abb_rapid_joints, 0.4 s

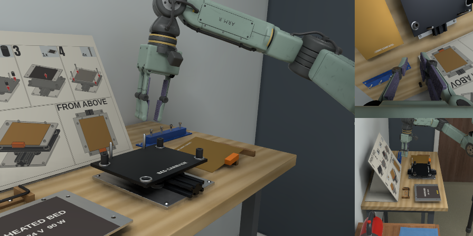R joints 15 102 -72 98 -71 97 -109, 614 319 100, -6 15 -99, -27 95 16, 30. Torso joints 583. Base. Camera -158 447 259, 95 -24 -21, -23 -97 5
MoveAbsJ [15.2,101.9,-72.1,97.7,-71.4,97.2,-108.5], vmax, fine, tool0;
g_MoveTo 30.1;
Set_torso [582.9];
Set_base [0.0,0.0,0.0];

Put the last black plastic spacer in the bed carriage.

MoveAbsJ [9.8,99.0,-74.3,78.8,-75.5,96.2,-125.7], vmax, fine, tool0;
Set_base [-0.3,0.1,0.0];
